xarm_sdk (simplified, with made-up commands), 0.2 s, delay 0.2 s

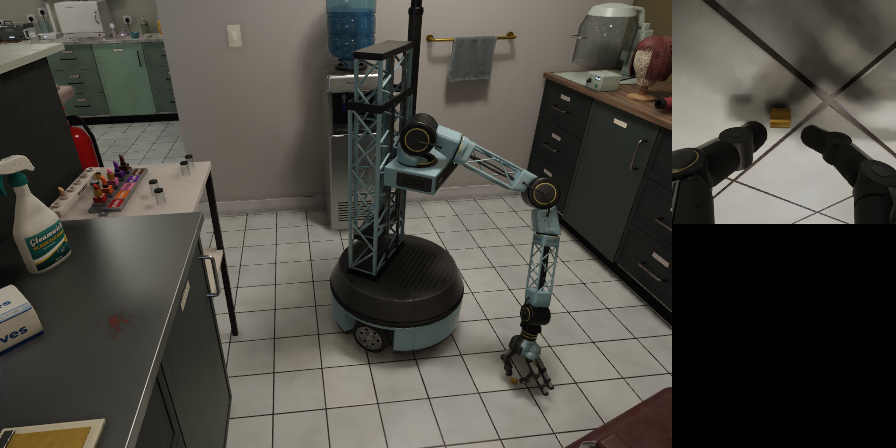R 596 -161 48, -4 -25 -97, 96 -29 4, 31, tips 0 -28 176, 30 123 159, 0 26 178, -30 125 157. Base. Camera 602 -1604 1486, -43 75 -50, 87 49 -2
arm.set_servo_cartesian([596.3, -161.4, 47.7, 177.7, 14.2, 72.3])
arm.set_gripper_position(175)
arm.move_thumb(0.0, -28.3, 175.5)
arm.move_index(30.3, 123.0, 158.6)
arm.move_middle(0.0, 26.4, 177.9)
arm.move_ring(-30.3, 124.8, 156.9)
base.move(0.0, 0.0, 0.0)

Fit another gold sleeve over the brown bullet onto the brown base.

arm.set_servo_cartesian([595.6, -161.5, 46.6, 177.7, 14.2, 72.4])
arm.move_thumb(0.0, -28.6, 175.7)
arm.move_index(30.3, 125.1, 157.2)
arm.move_middle(0.0, 26.5, 177.8)
arm.move_ring(-30.3, 124.8, 157.1)
